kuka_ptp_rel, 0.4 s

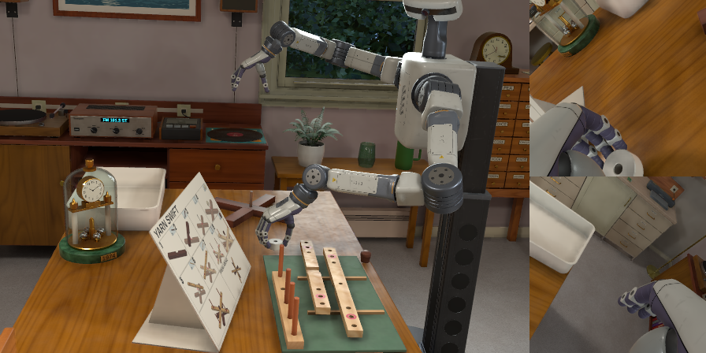R joints 98 51 -81 97 -110 79 -133, 625 -246 363, 0 0 -100, 100 0 0, 96, tips 15 -12 123, 21 106 124, 4 106 125, -13 107 122, -28 104 102. L joints 7 61 -22 107 40 -54 32, 506 382 51, 0 0 -100, -100 0 0, 34, tips 15 -22 124, 21 -71 126, 4 -71 126, -13 -66 122, -28 -68 109. Torso joints 742. Base. Camera 509 1983 747, 2 -95 -30, -100 -4 5

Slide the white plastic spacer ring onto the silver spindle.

R: PTP_REL {A1 0.07, A2 0.02, A3 0.01, A4 0.19, A5 -0.02, A6 0.10, A7 0.14}
L: PTP_REL {A1 11.92, A2 -11.80, A3 -6.26, A4 2.21, A5 -7.77, A6 -14.29, A7 3.48}
L: GRIP(18.9)
L: SET_thumb({thumb_x 0.9, thumb_y -3.9, thumb_z -0.8})
L: SET_index({index_x -0.7, index_y 3.5, index_z 0.0})
L: SET_middle({middle_x -0.1, middle_y 2.3, middle_z -0.6})
L: SET_ring({ring_x 0.0, ring_y 1.4, ring_z 0.0})
L: SET_little({little_x -0.1, little_y 1.8, little_z 0.0})
